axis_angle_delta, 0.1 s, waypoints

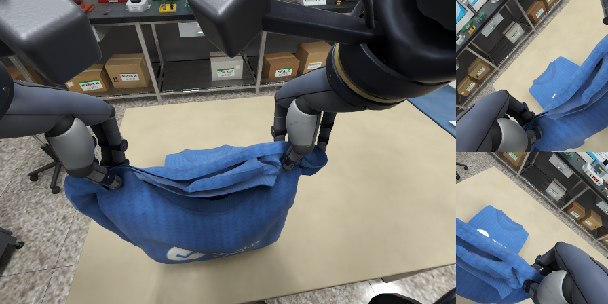R 280 -107 343, -18 0 -98, 98 0 -18, 0, tips 17 45 122, 21 58 127, 1 55 126, -13 48 122, -27 50 110. L 279 118 342, -17 3 -98, -97 17 17, 0, tips 22 -45 122, 21 -61 127, 4 -56 125, -12 -51 122, -27 -52 109. Base. Head -7 49. Camera 127 -9 547, 66 -8 -75, -12 -99 0

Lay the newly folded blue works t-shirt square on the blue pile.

right position: 0.8 0.0 -1.5; rotation: 0.05 -1.00 0.06 0.2; thumb: 0.4 3.4 -2.1; index: -0.2 -2.6 -1.3; middle: 0.3 -1.3 -0.7; ring: 0.0 0.1 0.0; little: 0.0 0.1 0.0
left position: 0.8 0.0 -1.4; rotation: 0.02 -0.99 -0.11 0.3; thumb: -0.1 -3.1 -2.0; index: -0.1 2.9 -1.3; middle: 0.0 1.0 -0.5; ring: 0.0 -0.1 0.0; little: 0.0 -0.1 0.0
base: 0.0 0.0 0.0
head: 0.9 0.0
